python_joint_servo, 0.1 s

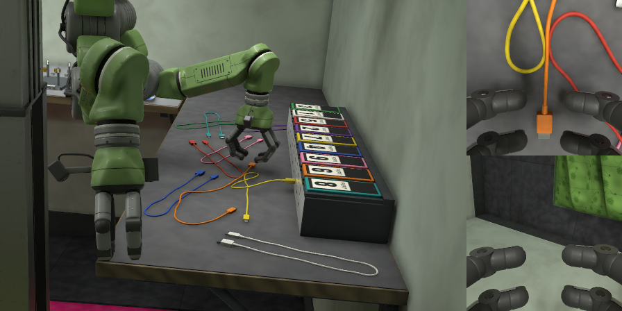R joints 80 -23 65 73 144 111 -27, 160 -661 130, 7 -40 -91, 1 91 -40, 26, tips 18 -21 130, 18 21 130, -18 21 130, -18 -21 131. L joints -18 2 17 92 122 145 117, 452 74 26, 0 0 -100, -91 41 0, 26, tips 18 21 130, 18 -21 131, -18 -21 130, -18 21 130. Torso joints 747. Base. Camera 190 -1385 523, 14 94 -31, 99 -12 8
right.servo_j([1.404, -0.402, 1.142, 1.272, 2.520, 1.935, -0.469])
right.gripper.move(0.026)
right.move_thumb(0.018, -0.021, 0.130)
right.move_index(0.018, 0.021, 0.130)
right.move_middle(-0.018, 0.021, 0.130)
right.move_ring(-0.018, -0.021, 0.131)
left.servo_j([-0.318, 0.034, 0.293, 1.614, 2.137, 2.528, 2.035])
left.gripper.move(0.026)
left.move_thumb(0.018, 0.021, 0.130)
left.move_index(0.018, -0.021, 0.131)
left.move_middle(-0.018, -0.021, 0.130)
left.move_ring(-0.018, 0.021, 0.130)
torso.move(0.747)
base.move(0.000, 0.000, 0.000)

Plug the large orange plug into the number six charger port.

right.move_thumb(0.018, -0.021, 0.131)
left.servo_j([-0.291, 0.046, 0.251, 1.607, 2.197, 2.449, 2.069])
left.move_index(0.018, -0.021, 0.130)
left.move_ring(-0.018, 0.021, 0.131)
